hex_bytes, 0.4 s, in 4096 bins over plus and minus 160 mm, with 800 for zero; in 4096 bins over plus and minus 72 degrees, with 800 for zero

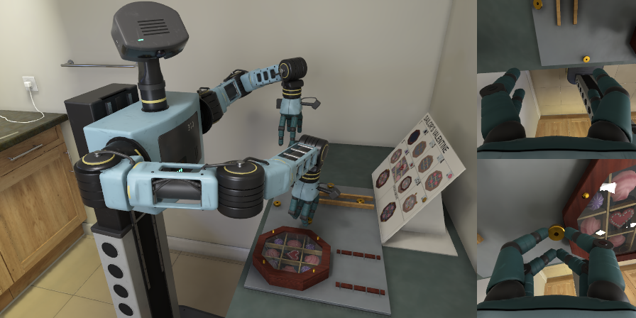R 160 590 799, -7 100 4, -54 0 -84, 19, tips 18 -18 130, 19 18 131, -19 6 128, -19 -7 128. L 157 438 1053, 0 100 0, -35 0 -94, 106, tips 19 61 131, 19 -61 131, -19 -61 131, -19 61 131. Base. Camera 662, -2 44 90, 100 4 0

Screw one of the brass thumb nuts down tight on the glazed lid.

8F19637AE79F80234EF4F8008008008008008008008008008008008008008008008008008000D1800800800800800800800800800800800800800800800
